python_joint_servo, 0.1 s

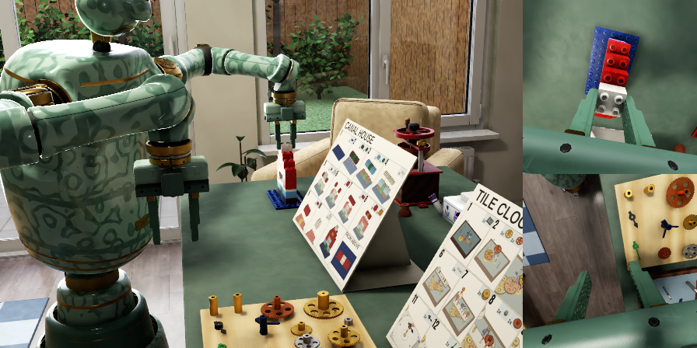R joints 108 70 -90 121 -123 117 72, 420 -320 210, -1 0 -100, 86 50 -1, 48. L joints 75 100 -67 120 124 -103 -8, 345 478 166, 0 1 -100, 88 48 0, 30. Torso joints 257. Base. Camera 870 -1111 560, -34 90 -27, 94 34 -4
right.servo_j([1.890, 1.222, -1.565, 2.116, -2.147, 2.046, 1.255])
right.gripper.move(0.048)
left.servo_j([1.310, 1.750, -1.178, 2.101, 2.168, -1.797, -0.142])
left.gripper.move(0.030)
torso.move(0.257)
base.move(0.000, 0.000, 0.000)

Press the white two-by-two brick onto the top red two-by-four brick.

right.servo_j([1.893, 1.225, -1.564, 2.118, -2.146, 2.048, 1.253])
left.servo_j([1.311, 1.755, -1.160, 2.109, 2.186, -1.813, -0.132])
left.gripper.move(0.021)
